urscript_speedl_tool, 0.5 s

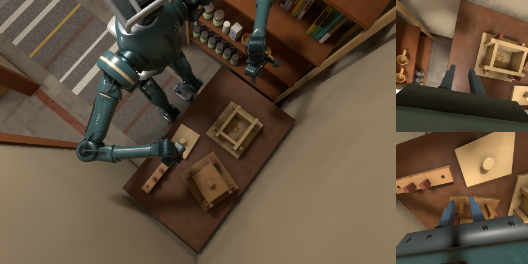R -94 1011 3, 11 98 -15, 62 5 78, 33. L 279 935 378, 25 94 -24, -62 -4 -78, 32. Base. Camera 1152, 0 99 13, 100 0 0

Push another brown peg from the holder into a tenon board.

speedl(in_tool([0.058, -0.188, 0.036, -0.10, 0.30, -0.01]), a=5) # right
rq_move(179) # right
speedl(in_tool([0.000, 0.000, 0.000, 0.00, 0.00, 0.00]), a=5) # left
rq_move(181) # left
set_base([0.000, 0.000, 0.000])
